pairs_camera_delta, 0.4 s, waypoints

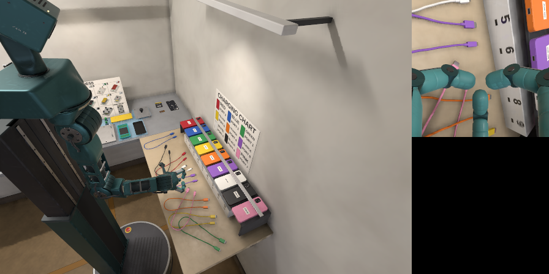R -124 232 1086, 49 15 86, 87 -7 -49, 15, tips 0 -16 137, 14 8 136, -14 8 137. Base. Camera 1016, 3 -74 -67

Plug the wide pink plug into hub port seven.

position x=+11 y=+77 z=+45 rotation rx=-9.0 ry=-15.4 rz=-2.8 grip=+1 thumb thumb_x=+0 thumb_y=+0 thumb_z=+0 index index_x=+0 index_y=+0 index_z=+0 middle middle_x=+0 middle_y=+0 middle_z=+0 | base forward=+0 left=+0 turn_left=+0.0
